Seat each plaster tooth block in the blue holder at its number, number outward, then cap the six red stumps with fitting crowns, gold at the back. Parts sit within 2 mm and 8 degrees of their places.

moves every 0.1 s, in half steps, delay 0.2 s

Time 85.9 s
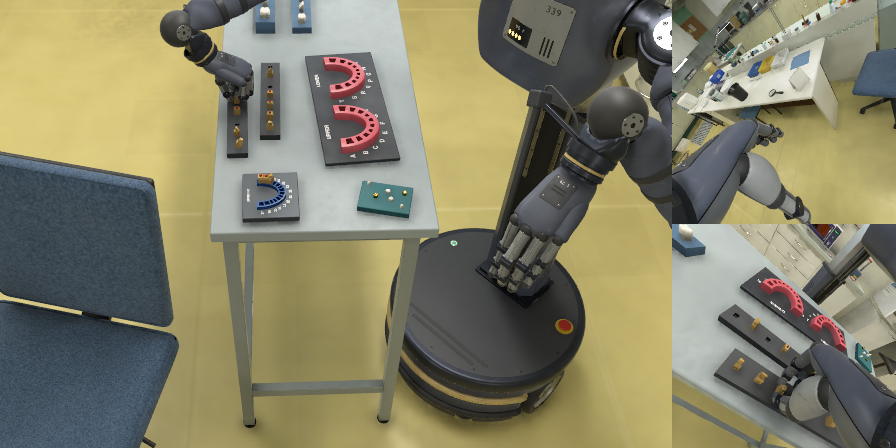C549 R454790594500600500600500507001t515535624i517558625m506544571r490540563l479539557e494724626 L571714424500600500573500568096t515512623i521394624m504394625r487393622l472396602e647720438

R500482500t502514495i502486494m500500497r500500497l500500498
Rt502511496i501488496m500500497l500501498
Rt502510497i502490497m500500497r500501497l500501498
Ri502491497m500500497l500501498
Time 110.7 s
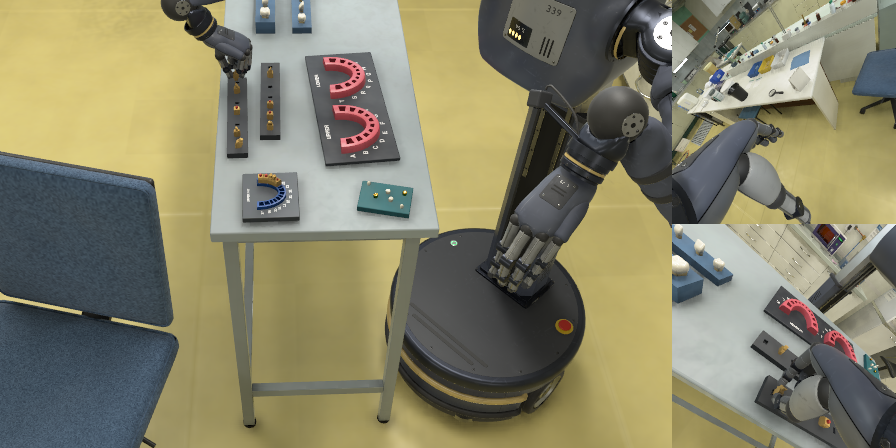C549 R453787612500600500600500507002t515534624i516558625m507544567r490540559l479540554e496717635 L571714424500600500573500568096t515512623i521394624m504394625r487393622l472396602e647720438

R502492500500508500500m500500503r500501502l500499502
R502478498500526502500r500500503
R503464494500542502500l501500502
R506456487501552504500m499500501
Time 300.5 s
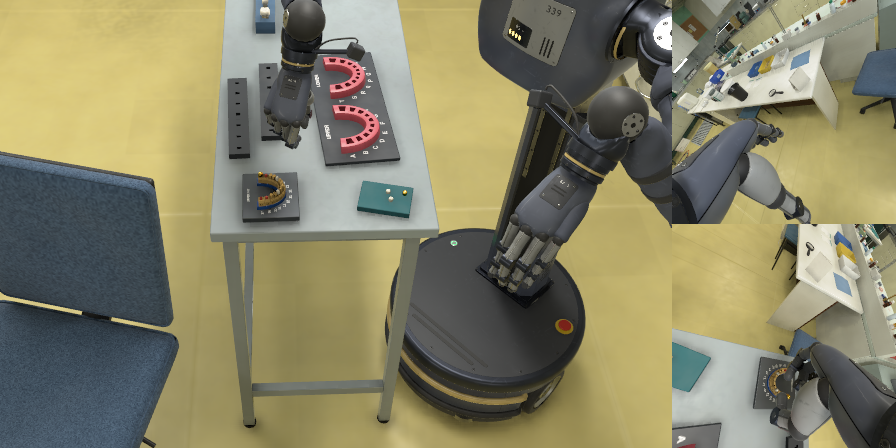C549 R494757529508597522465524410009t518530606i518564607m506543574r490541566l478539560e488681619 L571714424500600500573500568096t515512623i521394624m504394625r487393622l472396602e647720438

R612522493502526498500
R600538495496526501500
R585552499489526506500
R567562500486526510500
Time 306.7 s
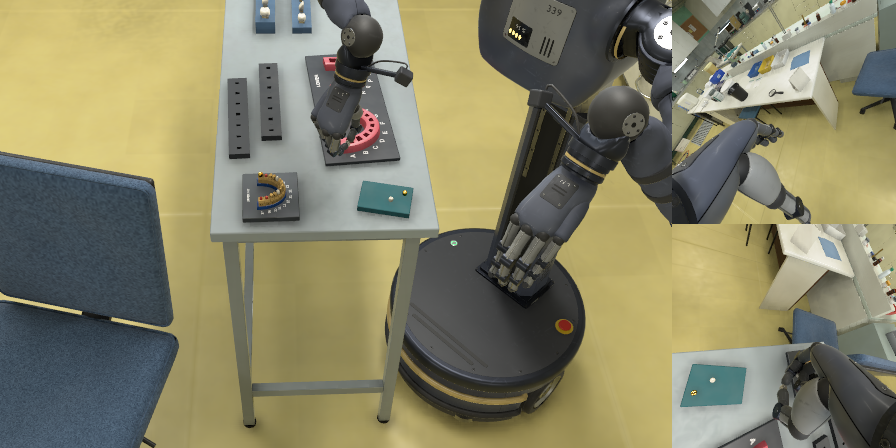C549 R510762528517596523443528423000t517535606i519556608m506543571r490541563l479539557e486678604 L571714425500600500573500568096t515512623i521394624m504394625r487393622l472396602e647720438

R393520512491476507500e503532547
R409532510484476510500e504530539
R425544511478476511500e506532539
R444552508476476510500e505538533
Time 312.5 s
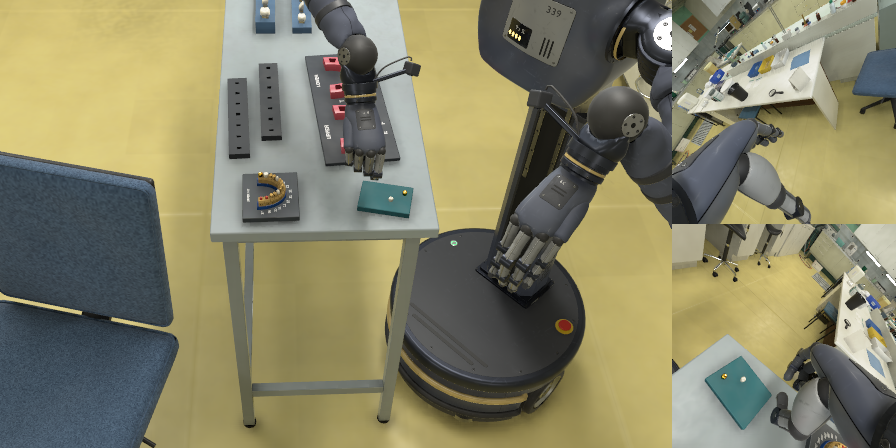C549 R527774522500600500518500402008t517530606i518564607m506543574r490540566l479539560e485697611 L571714424500600500573500568096t515512623i521394624m504394625r487393622l472396602e647720438

R521544497500484500500
R510540500498486500500
R504532501498488500500
R500516500
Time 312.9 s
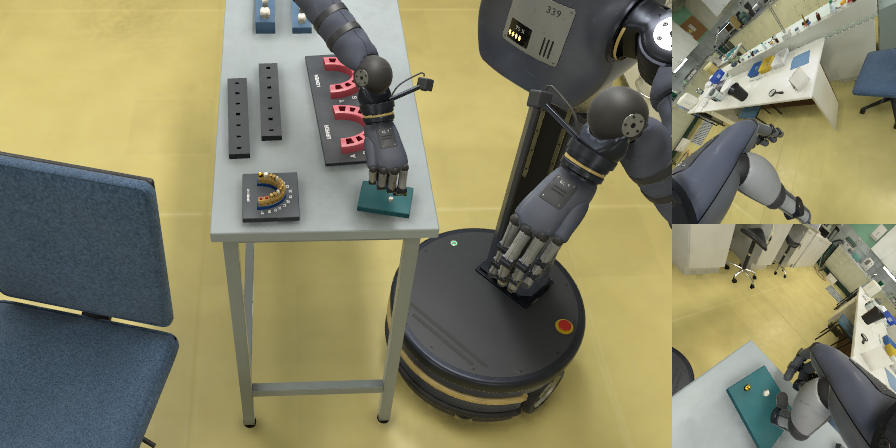C549 R536785521500600500531501405008t517530606i518564607m506543574r490540566l479539560e484705603 L571714424500600500573500568096t515512623i521394624m504394625r487393622l472396602e647720438

R500504500
hold
hold
R500510500500496500500
R498520500500492500500
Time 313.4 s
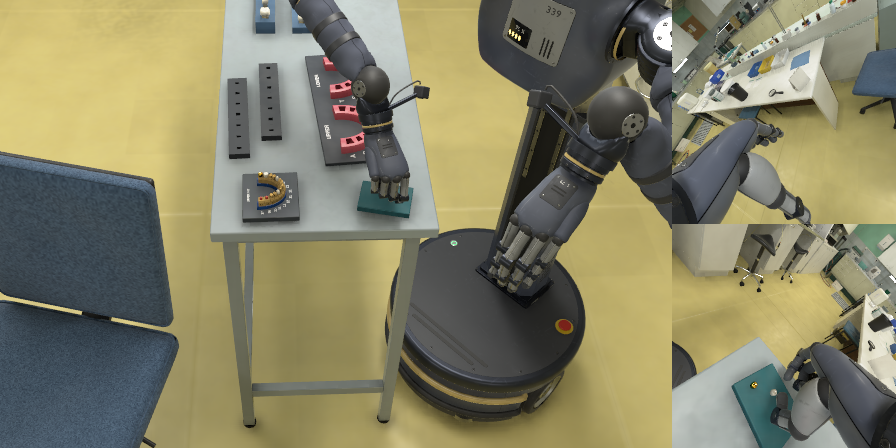C549 R536788521500600500535500406008t517530606i518564607m506543574r490540566l479539560e485705602 L571714424500600500573500568096t515512623i521394624m504394625r487393622l472396602e647720438

R500522500
R500520500
R500518500
R500514500
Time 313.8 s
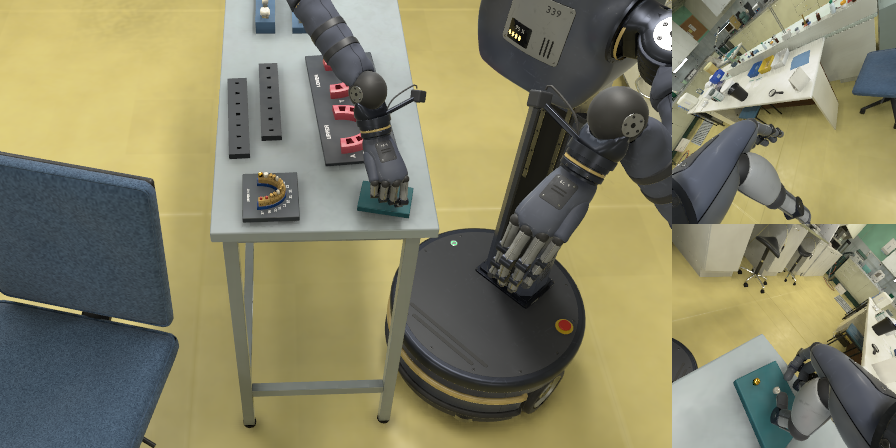C549 R536791521500600500538500408008t517530606i518564607m506543574r490540566l479539560e485706601 L571714424500600500573500568096t515512623i521394624m504394625r487393622l472396602e647720438

R502510502
R500508500
hold
R500502500i500500501
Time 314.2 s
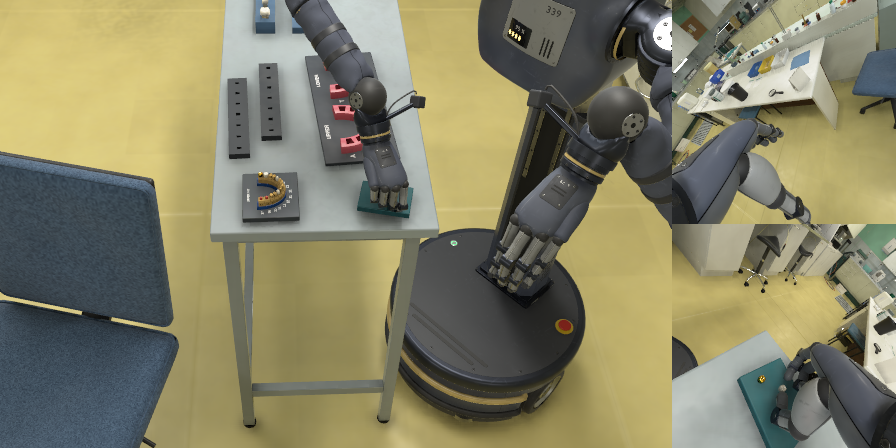C549 R536794521500600500538500408008t517530606i518564607m506543574r490540566l479539560e485709601 L571714424500600500573500568096t515512623i521394624m504394625r487393622l472396602e647720438

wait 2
Rt500505501i500496501
R500500502t500505500
R498500502502500500500i500495500
R498502502i501495500
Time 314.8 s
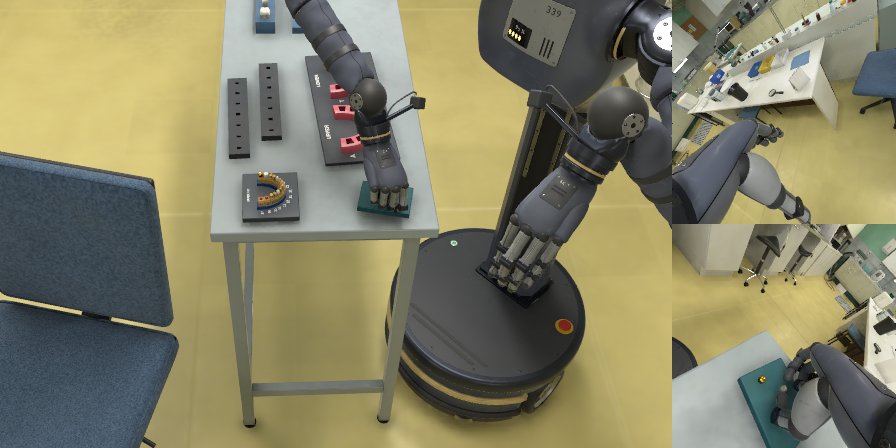C549 R536795521500600499538499408005t517533607i518562608m506543574r490540566l479539560e485709601 L571714424500600500573500568096t515512623i521394624m504394625r487393622l472396602e647720438

Rt500501500i501495500
Rt500501500i500495500
Rt500502500i500497500
Rt500500499i500499499m500500499
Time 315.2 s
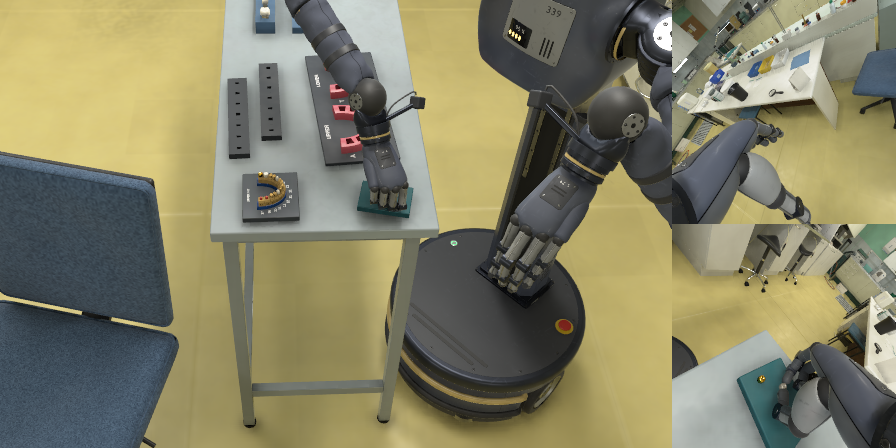C549 R536795521500600500538500408000t517535606i519557608m507543574r490540566l479539560e485709600 L571714424500600500573500568096t515512623i521394624m504394625r487393622l472396602e647720438

Ri500498499m500500497r500501498l500500498
R500502502t501501499i501497499r500500497
R500500502m500500497r500500497l501500497
R500496502i500498500r500500498
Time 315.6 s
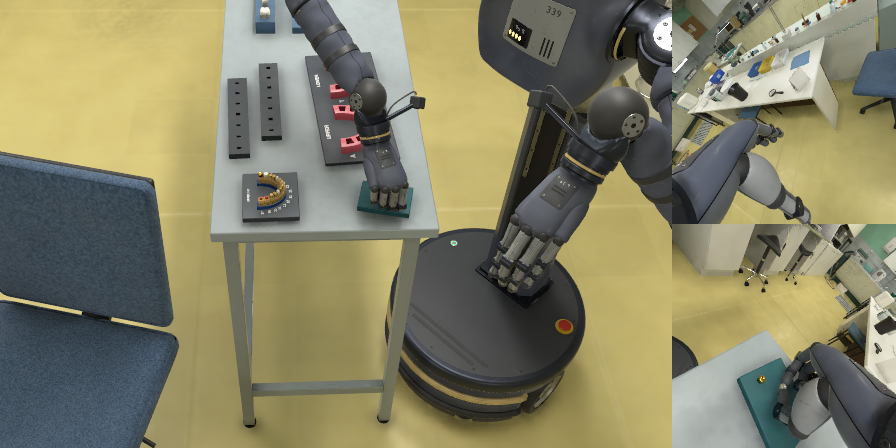C549 R536795521500600500538500408000t517535606i519556608m507543572r490540564l478539559e485709600 L571714424500600500573500568096t515512623i521394624m504394625r487393622l472396602e647720438

R500492500t500501500
R500482500
R500472500e498476498
R498460500502502500500r500500501
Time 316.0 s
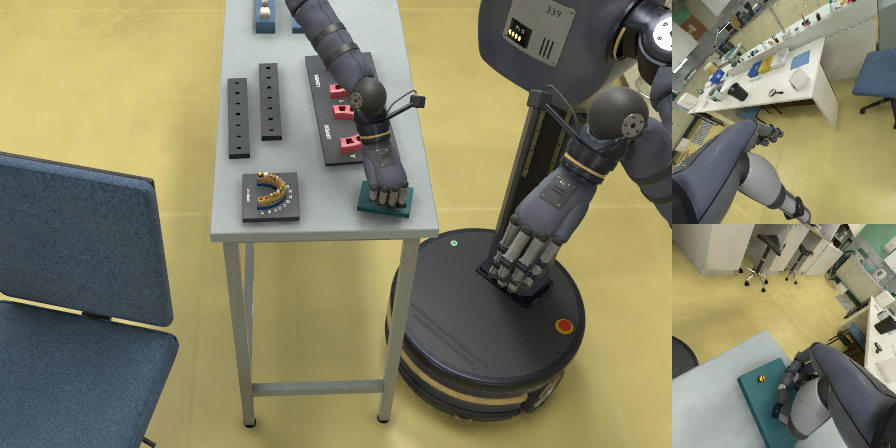C549 R536794521500600500538500408000t518535606i519555608m507543570r490540562l479539556e485708600 L571714424500600500573500568096t515512623i521394624m504394625r487393622l472396602e647720438

R492450497506502501500i500499499
R474440496510502504500l500500501
R455434493512502504500
R429442491514502504500m500500501e503440509
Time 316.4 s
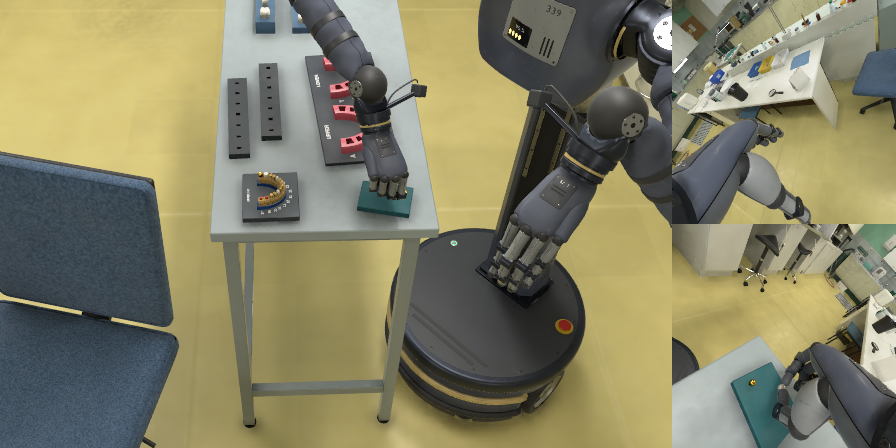C549 R534784521499600503537503407000t518535606i519555608m507543570r490540563l479539556e484697600 L571714424500600500573500568096t515512623i521394624m504394625r487393622l472396602e647720438

R406454490513502506500
R390470491510502504500
R380482490506502501500
R382494490502502500500
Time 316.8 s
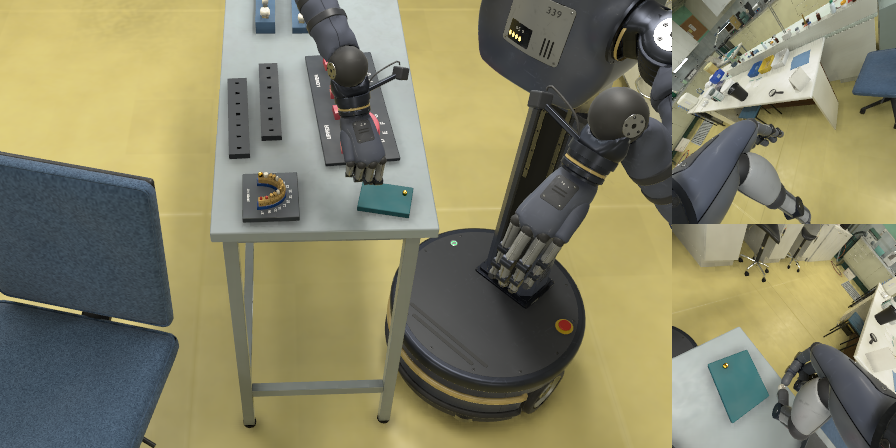C549 R520774519496599511536512407000t518535606i519555608m507543571r490540563l479539557e484688602 L571714424500600500573500568096t515512623i521394624m504394625r487393622l472396602e647720438

R388500491498502500500
R398506492494502499500
R410510494490502496500e499530508
R424520496486502496500e499530506
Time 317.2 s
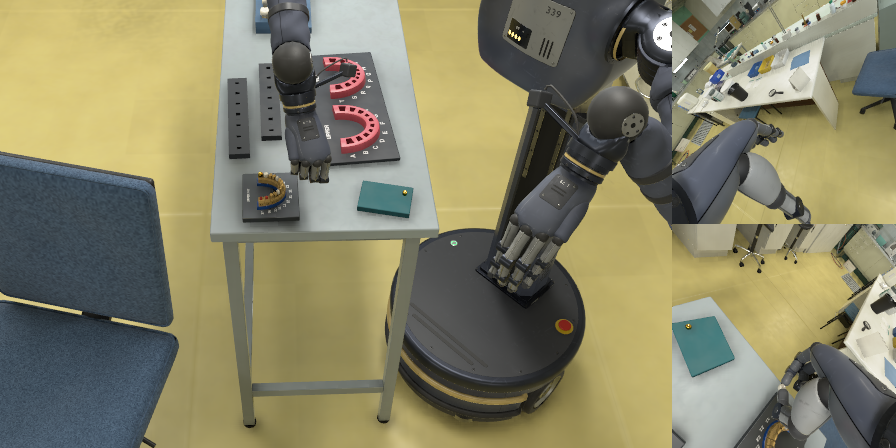C549 R495771517496599513534513407000t518535606i519555608m507543571r490540563l479539557e484690606 L571714424500600500573500568096t515512623i521394624m504394625r487393622l472396602e647720438

R436528498486502498500
R456538499488502498500
R474542500492502499500
R488538500494502499500
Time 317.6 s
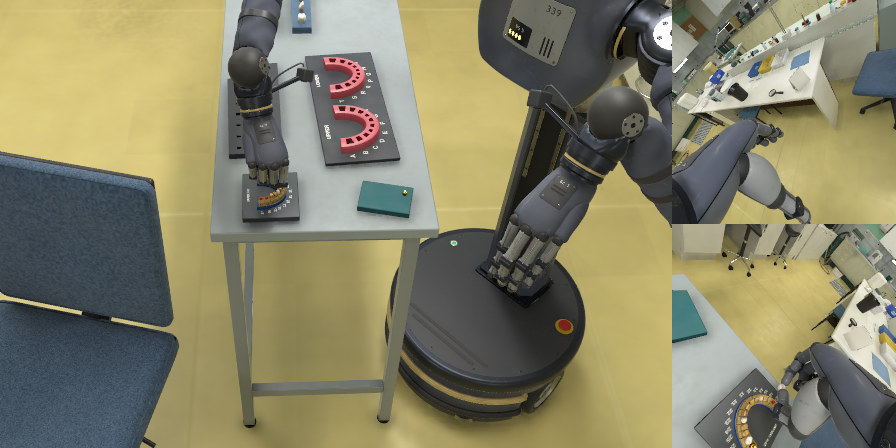C549 R478775516499600504533505406000t518535606i519555608m507543571r490540563l479539557e484697607 L571714424500600500573500568096t515512623i521394624m504394625r487393622l472396602e647720438

R496530499
R500518500
hold
hold
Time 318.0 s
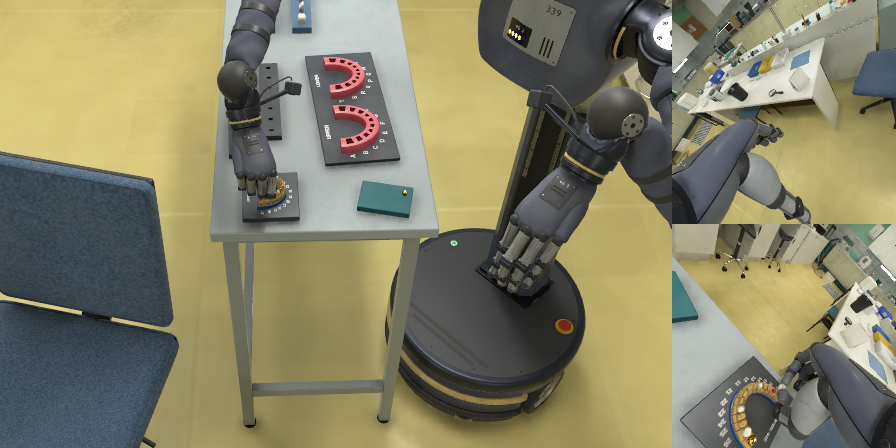C549 R474784516500600500532500405000t518535606i519555608m507543571r490540563l479539557e485703607 L571714424500600500573500568096t515512623i521394624m504394625r487393622l472396602e647720438

R500504498
R498510498
R498512500
R500510500
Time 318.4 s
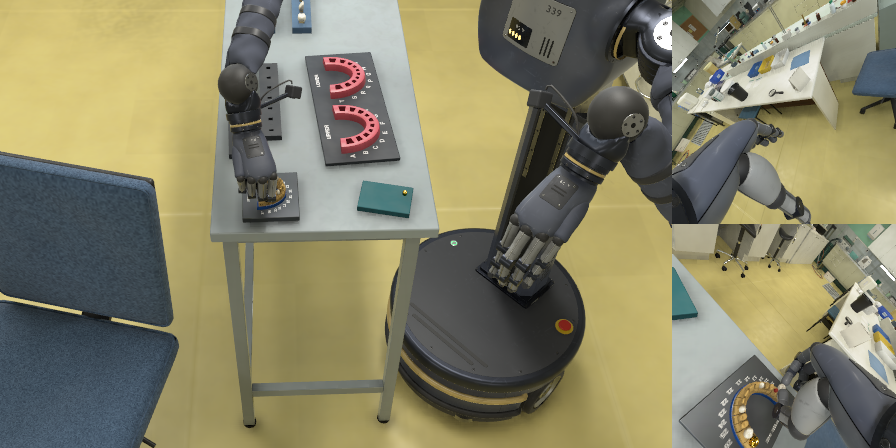C549 R474785515500600500532500405000t518535606i519555608m507543571r490540563l479539557e485704606 L571714424500600500573500568096t515512623i521394624m504394625r487393622l472396602e647720438

hold
hold
R500500500
hold
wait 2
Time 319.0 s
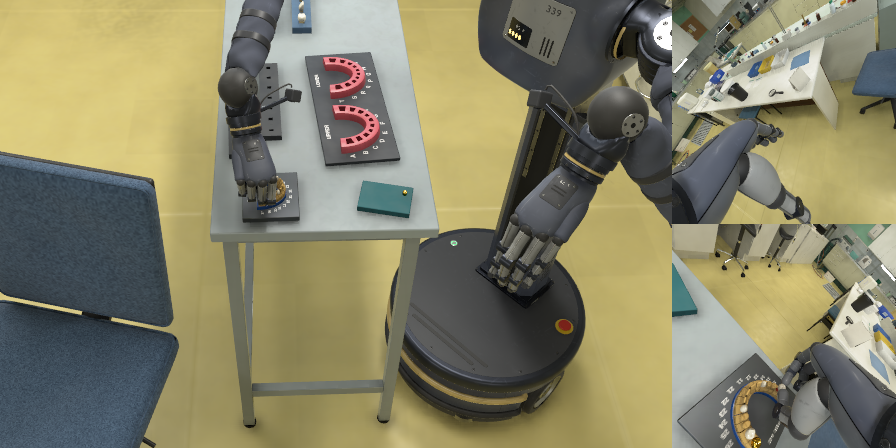C549 R474787515500600500531500405000t518535606i519555608m507543571r490540563l479539557e485705605 L571714424500600500573500568096t515512623i521394624m504394625r487393622l472396602e647720438

R500502502
R500504502
R500506500
R500506500
R500506500
R500504500
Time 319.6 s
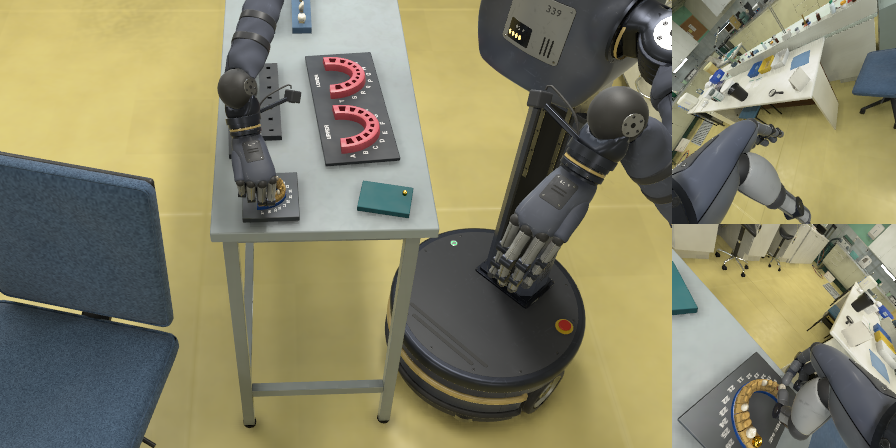C549 R474787515500600500531500405000t518535606i519555608m507543571r490540563l479539557e485706605 L571714424500600500573500568096t515512623i521394624m504394625r487393622l472396602e647720438

hold
hold
R500486500
R502470500
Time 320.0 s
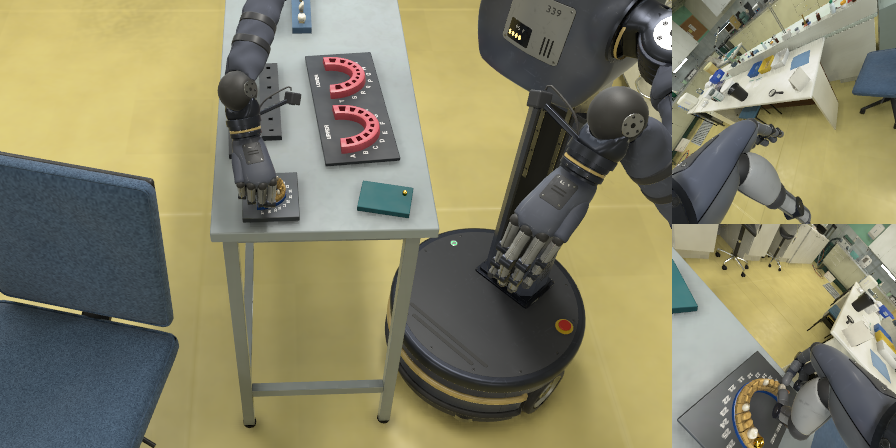C549 R474788515500600500531500405000t518535606i519555608m507543571r490540563l479539557e485706605 L571714424500600500573500568096t515512623i521394624m504394625r487393622l472396602e647720438

R510454502e497470508
R520446503500498500500e498460514
R542446504e499462518
R566452506500498500500
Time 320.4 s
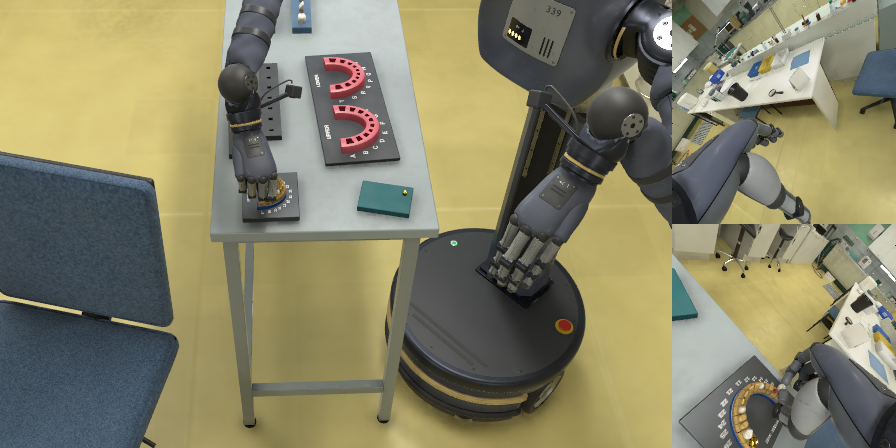C549 R475783515500600500532500405000t518535606i519555608m507543571r490540563l479539557e485703607 L571714424500600500573500568096t515512623i521394624m504394625r487393622l472396602e647720438

R590464508500496500500
R606478508
R618492510
R622498511500498498500e500470488
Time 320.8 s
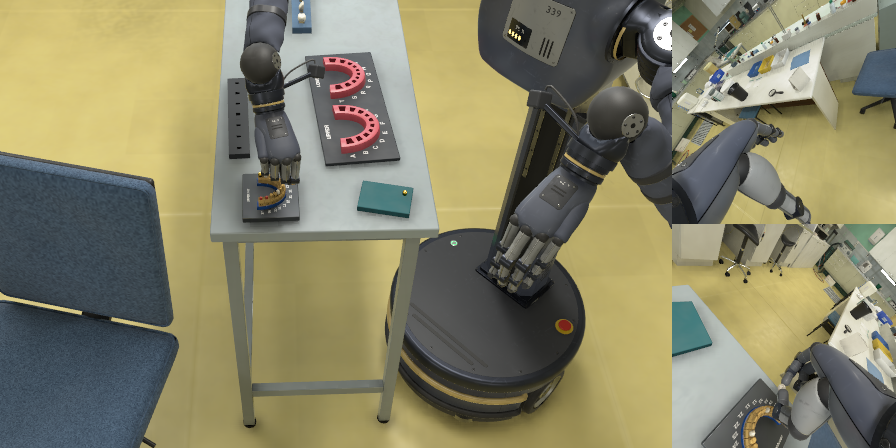C549 R488773516499600500534500406000t518535606i519555608m507543571r490540563l479539557e485695611 L571714424500600500573500568096t515512623i521394624m504394625r487393622l472396602e647720438

R618506510e497476477
R610514509500498498500e496496475
R598526509e496526475
R584536507500498500500
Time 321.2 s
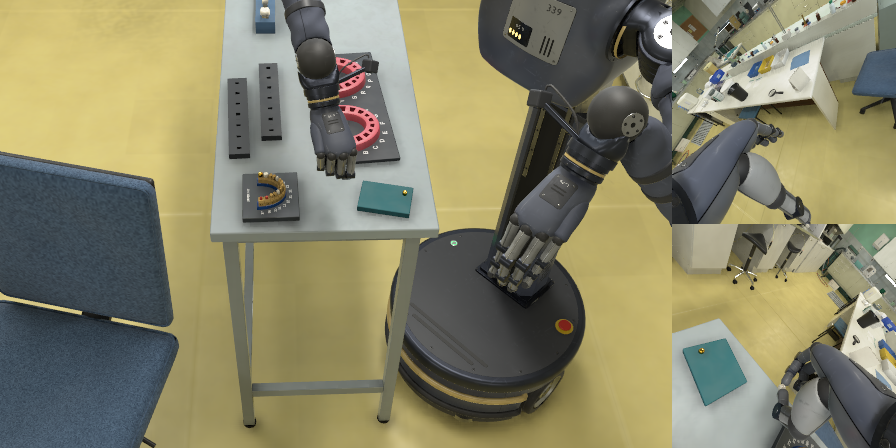C549 R513772519500600500535500406000t518535606i519555608m507543571r490540563l479539557e485689610 L571714424500600500573500568096t515512623i521394624m504394625r487393622l472396602e648720438

R564546504500496500500
R546554505
R528556504
R516552502500498500500
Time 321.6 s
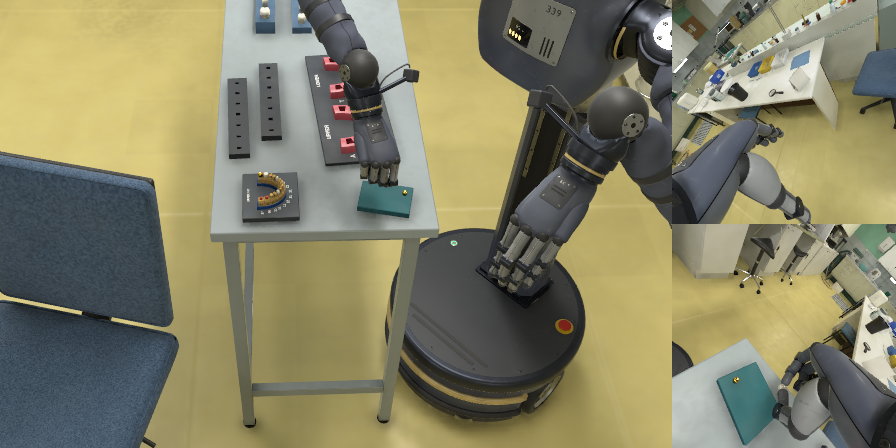C549 R532779520500600500537500407000t518535606i519555608m507543571r490540563l479539557e484697604 L571714424500600500573500568096t515512623i521394624m504394625r487393622l472396602e647720438

R506544501
R502536500
R498526500
R500516500
